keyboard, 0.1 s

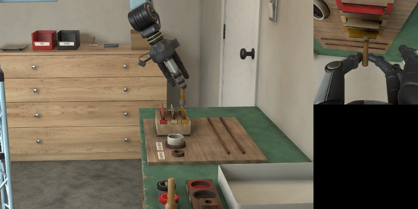R 91 375 1784, 51 86 -1, -6 5 100, 10, tips 0 -19 175, 30 94 176, 0 14 177, -30 95 177. Camera 569, 0 25 97, 100 0 0

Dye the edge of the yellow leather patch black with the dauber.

> r1 s7 x10
